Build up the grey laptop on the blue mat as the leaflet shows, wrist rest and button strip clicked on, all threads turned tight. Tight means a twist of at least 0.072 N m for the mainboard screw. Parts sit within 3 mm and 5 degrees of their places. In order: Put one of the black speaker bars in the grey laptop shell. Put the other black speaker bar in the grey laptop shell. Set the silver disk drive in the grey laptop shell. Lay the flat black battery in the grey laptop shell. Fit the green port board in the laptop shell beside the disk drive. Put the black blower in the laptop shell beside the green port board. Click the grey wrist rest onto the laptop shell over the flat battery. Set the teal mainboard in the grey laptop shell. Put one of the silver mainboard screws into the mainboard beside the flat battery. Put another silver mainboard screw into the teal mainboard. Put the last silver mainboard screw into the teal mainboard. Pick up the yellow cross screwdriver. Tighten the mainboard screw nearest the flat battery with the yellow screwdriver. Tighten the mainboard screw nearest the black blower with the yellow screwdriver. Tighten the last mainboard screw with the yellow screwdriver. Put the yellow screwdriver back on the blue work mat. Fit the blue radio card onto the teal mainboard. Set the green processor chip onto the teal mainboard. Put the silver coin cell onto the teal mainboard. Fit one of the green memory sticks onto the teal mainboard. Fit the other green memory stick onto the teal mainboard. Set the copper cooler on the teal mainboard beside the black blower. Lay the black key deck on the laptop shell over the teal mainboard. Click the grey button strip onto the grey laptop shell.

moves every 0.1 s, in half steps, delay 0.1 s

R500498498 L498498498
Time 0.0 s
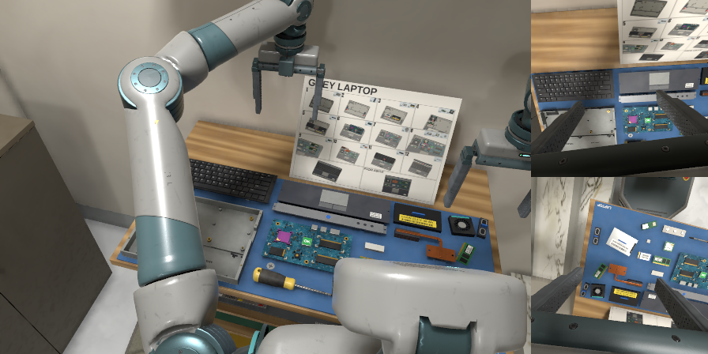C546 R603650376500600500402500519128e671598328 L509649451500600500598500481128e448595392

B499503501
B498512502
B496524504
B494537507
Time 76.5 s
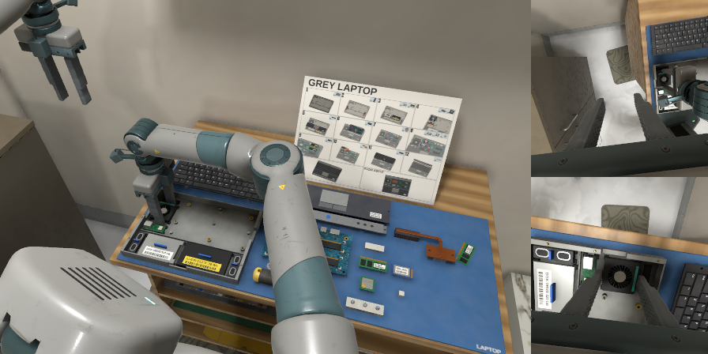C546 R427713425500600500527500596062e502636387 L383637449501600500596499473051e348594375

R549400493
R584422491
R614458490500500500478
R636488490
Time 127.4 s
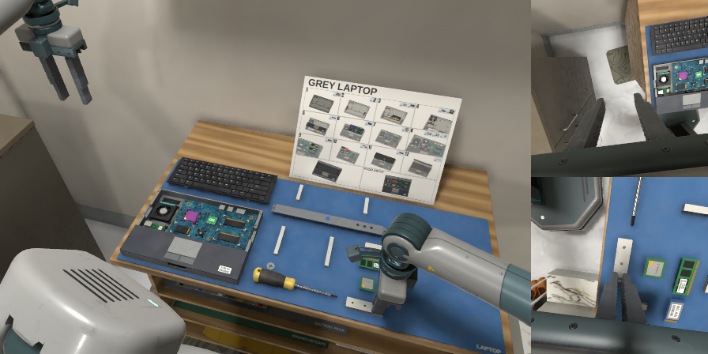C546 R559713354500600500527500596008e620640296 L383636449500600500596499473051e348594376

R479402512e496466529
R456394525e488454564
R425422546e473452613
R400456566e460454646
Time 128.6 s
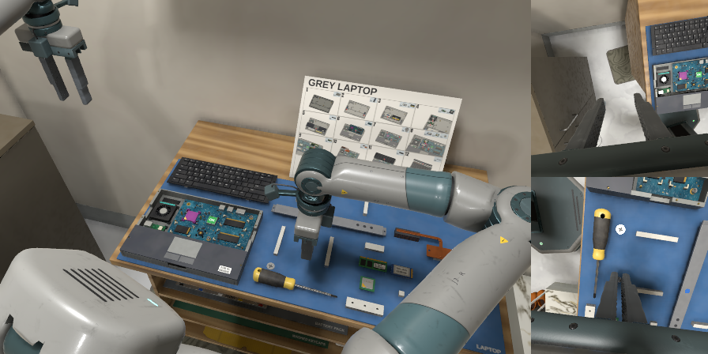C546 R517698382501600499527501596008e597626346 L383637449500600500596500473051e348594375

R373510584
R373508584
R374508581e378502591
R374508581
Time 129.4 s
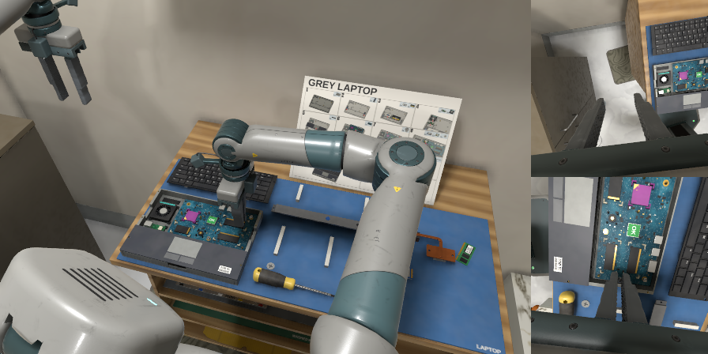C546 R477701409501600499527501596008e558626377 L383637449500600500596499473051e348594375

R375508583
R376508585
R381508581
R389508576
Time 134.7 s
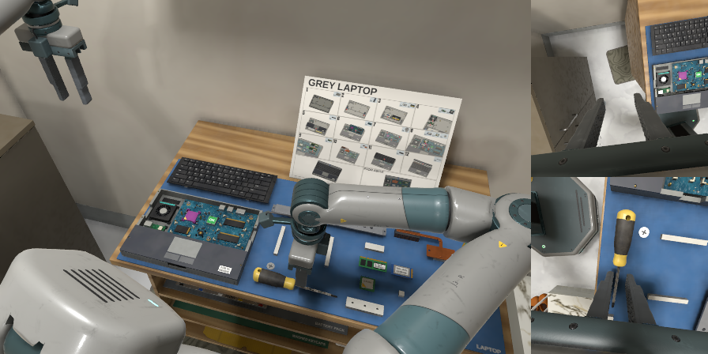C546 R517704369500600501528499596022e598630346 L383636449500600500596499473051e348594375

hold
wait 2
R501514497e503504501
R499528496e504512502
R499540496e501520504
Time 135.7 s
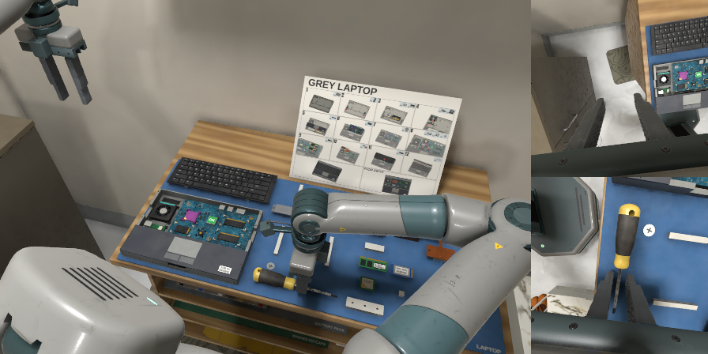C546 R517712368500600500528500596022e598634346 L383637449500600500596499473051e348594375

hold
R499504498
hold
hold
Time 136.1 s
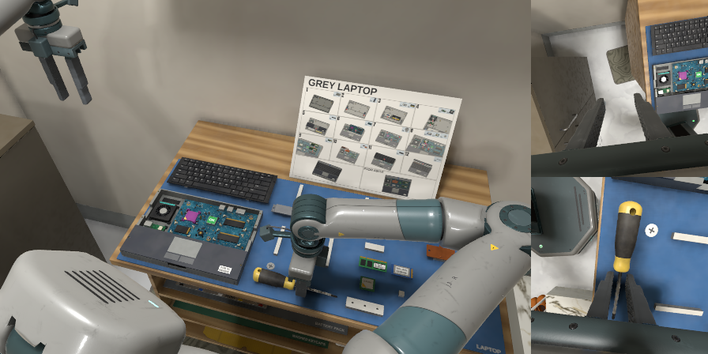C546 R517715368500600500528500596022e598635346 L383636449500600500596499473051e348595375

R501498497499500503478
hold
hold
R499498498500500500500
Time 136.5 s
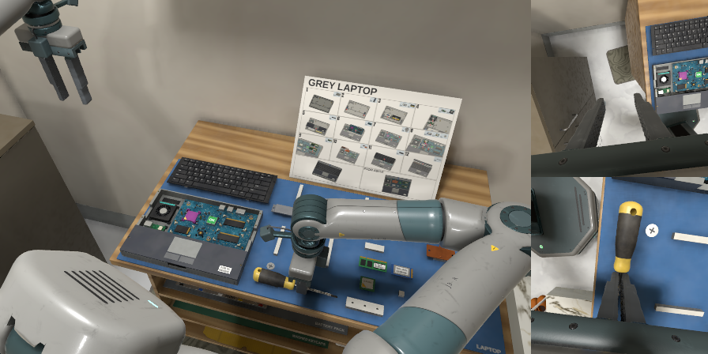C546 R517715368500600500528500596005e598635346 L383637449500600500596499473051e348595375

hold
hold
hold
hold
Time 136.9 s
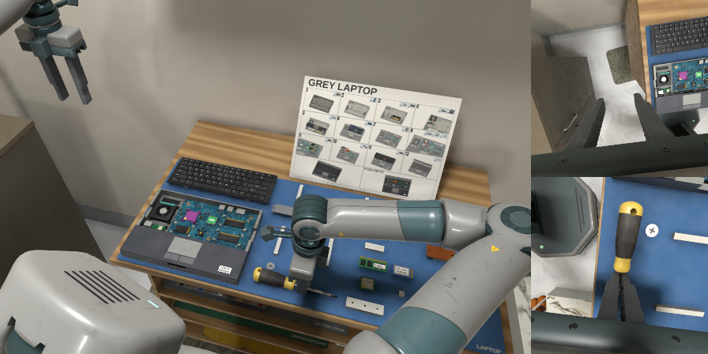C546 R517715368500600500528500596005e598636346 L383637449500600500596499473051e348595375

R500464500 L522504483501500497500
R500432500 L548510467498500494500
R495412506502500503500 L584518445497500488500e483504497
R491416511504500509500 L607522429495500482500e484504499
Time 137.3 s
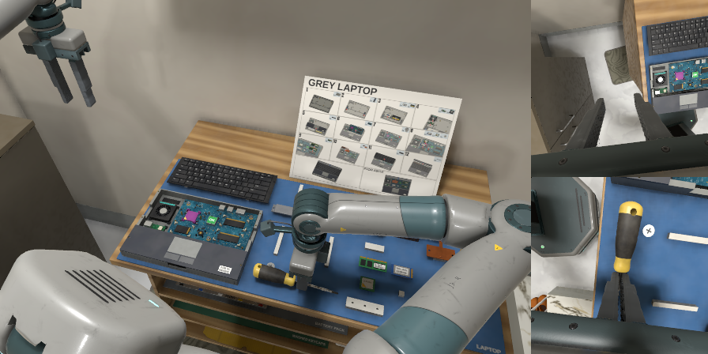C546 R517709368500600500528500596005e598633346 L387638447502600499596498473051e347595375

R485436517506500523500 L624526420495500479500
R484454519510500536500 L631528415493500478500
R481468518514500546500 L634530413493500478500
R479472519515500550500 L636528412491500477500e501516509
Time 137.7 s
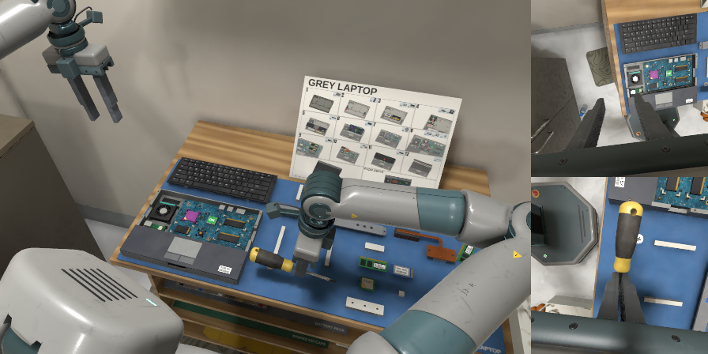C546 R515699371487599503528501596005e601629341 L406642436512599497595488473051e344596374

R479474519516500552500 L636528412491500477500e508514512
R477474520516500552500 L634528413493500476500e512512514
R477474523516500552500 L634528413493500476500e520514518
R475474524516500552500 L634528413493500476500e524516520
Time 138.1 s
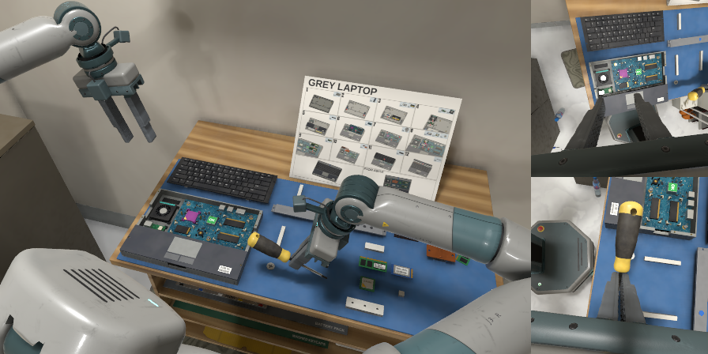C546 R511696374460591511528501596005e610635326 L427647422524597494593476474051e345597375

R476474526515500550500 L634528413491500477500e530516523
R478474525515500550500 L633528414491500477500e534516525
R478472525515500550500 L634528416494500477500
R480472524516500548500 L633528414494500477500
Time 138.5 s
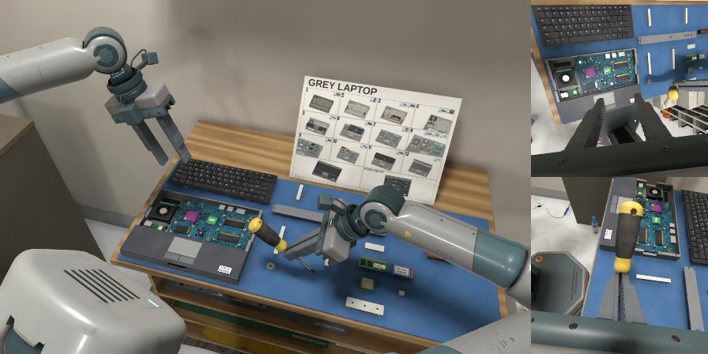C546 R508692378437576517527501596005e615641314 L449651410535593490590464475051e349599378

R485478517512502535500 L633528414494500477500
L633526414493500476500e558516531
L629526416491500477500e562514530
L623524421493500478500e562512528
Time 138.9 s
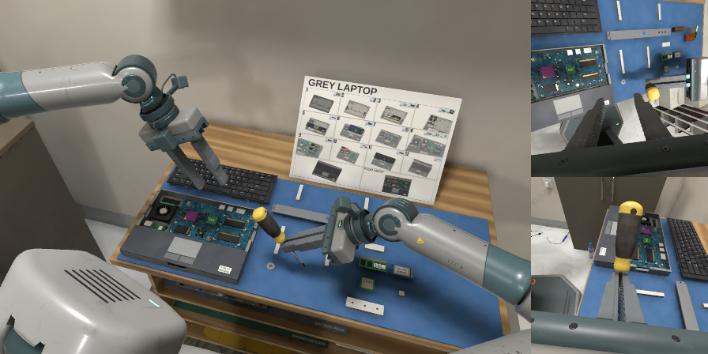C546 R506689381424562521527500596005e617645307 L470656397545588488585453476051e356601383

L600520434495500482500e555514523
R498498497 L574514452497500485500e544512518
L543506471
hold
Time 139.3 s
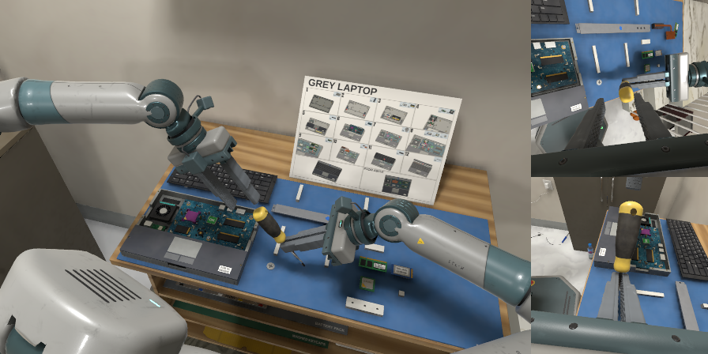C546 R506689381424561522528500596005e617645307 L486660387553584485580445477051e365602386

hold
hold
hold
L513520494500502500500
L528542491
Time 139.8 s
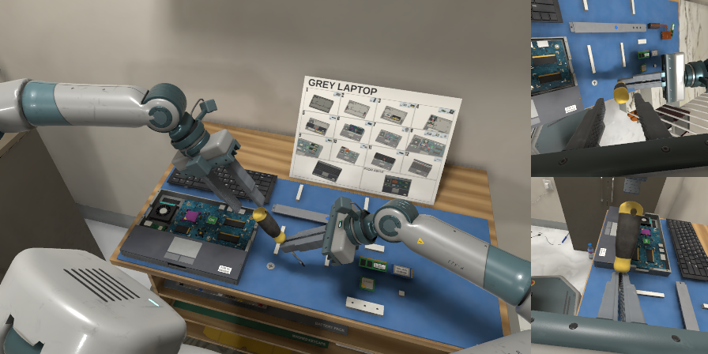C546 R506689381424561522528500596005e617644307 L488660386554583485580444478051e366602387

L540562487
L546568486
L545566484499500498500
L540560485e547524516
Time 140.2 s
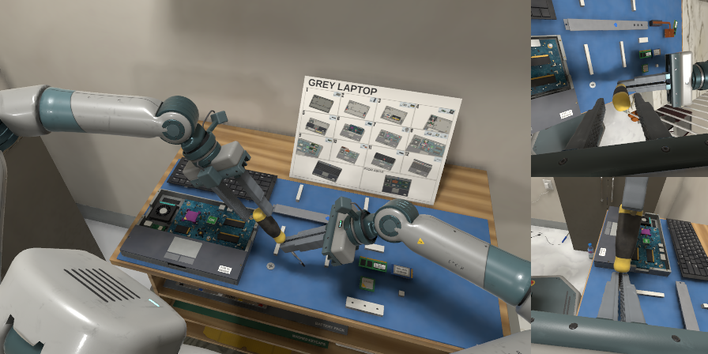C546 R506689381424561522528501596005e617644307 L493668385554583484580444477051e372606390

L526542489
L513522494500500500500
hold
hold
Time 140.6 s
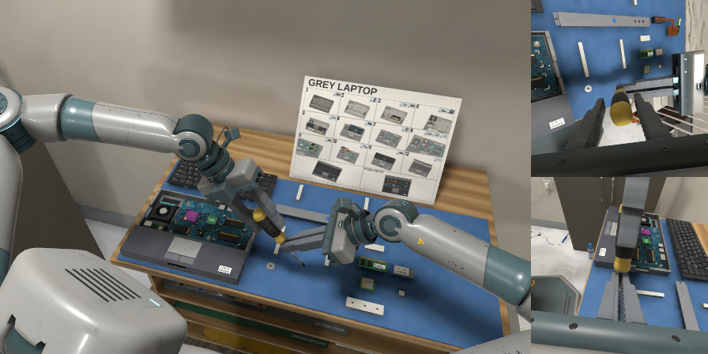C546 R506689381424561522528501596005e617645307 L498676383554582484579443477051e377608392

hold
L499498498500500500468
hold
hold
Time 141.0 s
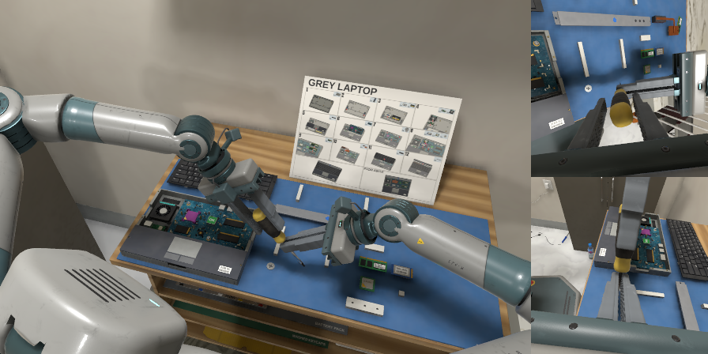C546 R506689381424561522528501596005e617645307 L499676383554583484579444477031e378608392

hold
R499498498500500500527
hold
hold
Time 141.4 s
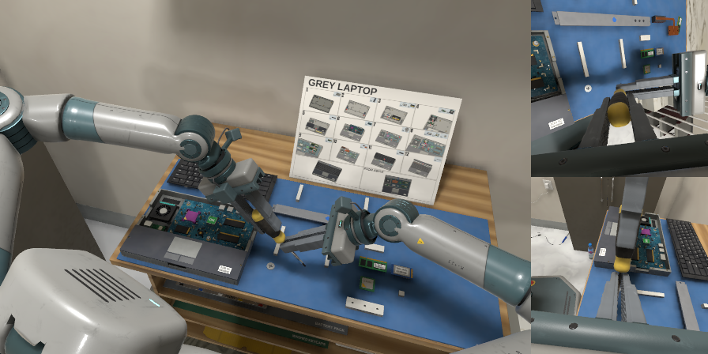C546 R506689381424561521528501596022e617645307 L499676383554583484579444477028e378608392

hold
hold
R496498498
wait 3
L468490507
L440482515500498500500
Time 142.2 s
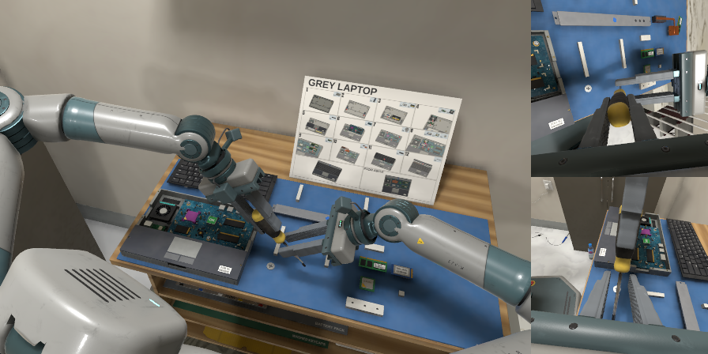C546 R506689381424561521528501596032e617645307 L499676383554583484579444477028e378608392

L411476522498490504500
L399474523494476509500e419472470
L407476520491454518500e441438460
L417478513488436528500e470408453
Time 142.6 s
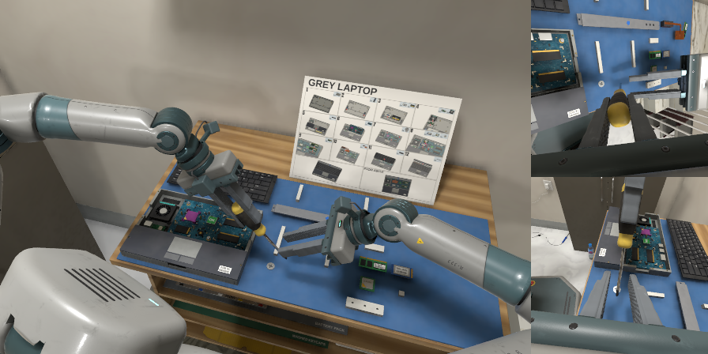C546 R505689381424561521528501596032e617645307 L486673387553584486582445484028e367608389

L429482512487422533500e498394451
L435484515483416536500e515394451
L439488520483414536500
L440490526483412536500
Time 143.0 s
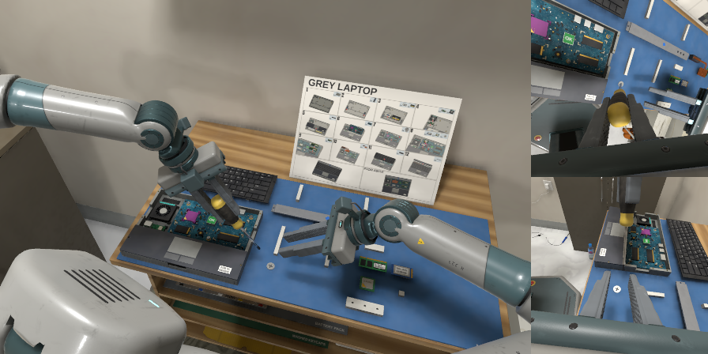C546 R506689381424561521528501596032e617645307 L474670389539592500588463530028e365588380

L445492533483412536500
L447492536484412537500
L449494542483414536500e568446475
L450496547485416535500e570458481
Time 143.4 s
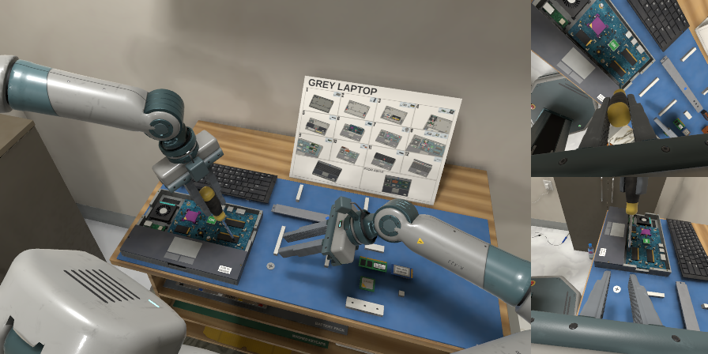C546 R506689381424561521528501596032e617645307 L466669394521598504572482567028e371579375

L454498546487424531500
L461500542489436527500
L471500529494456519500
hold
